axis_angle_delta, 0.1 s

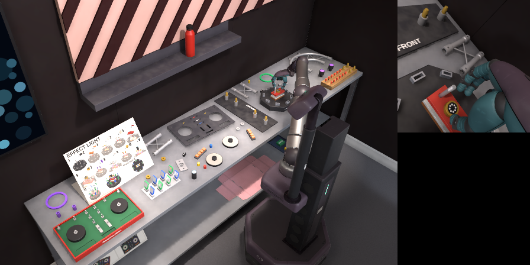R 534 -459 132, 2 2 -100, 94 33 2, 38, tips 14 20 125, 24 72 126, 6 74 126, -10 41 60, -22 41 54. Base. Camera -650 1332 1588, 55 -50 -67, -68 -74 -1

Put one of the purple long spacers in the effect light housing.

position: 0.1 5.3 3.8; rotation: 0.04 0.03 1.00 1.3; gripper: 3.7; thumb: 0.0 0.0 0.0; index: 0.0 0.1 0.0; middle: 0.0 0.0 0.0; ring: 0.0 0.0 0.4; little: 0.1 -0.1 0.3
base: 0.0 0.0 0.0
